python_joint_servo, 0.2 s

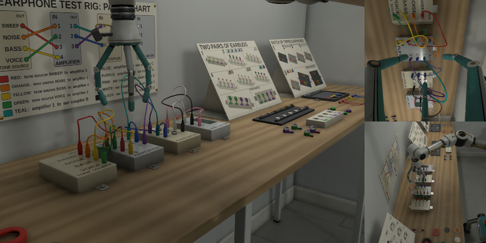R joints 111 13 -104 57 107 -89 74, 765 -104 136, 0 -1 -100, 84 -54 0, 107, tips 0 -60 199, 52 30 199, -52 29 199. Torso joints 257. Base. Camera 66 516 318, 62 -75 -25, -77 -64 0
arm.servo_j([1.936, 0.235, -1.819, 0.988, 1.864, -1.550, 1.286])
arm.gripper.move(0.107)
arm.move_thumb(0.000, -0.060, 0.199)
arm.move_index(0.052, 0.030, 0.199)
arm.move_middle(-0.052, 0.029, 0.199)
torso.move(0.257)
base.move(0.000, 0.000, 0.000)

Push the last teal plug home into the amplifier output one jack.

arm.servo_j([1.964, 0.220, -1.799, 0.949, 1.872, -1.596, 1.267])
arm.gripper.move(0.111)
arm.move_index(0.053, 0.030, 0.199)
arm.move_middle(-0.056, 0.032, 0.199)
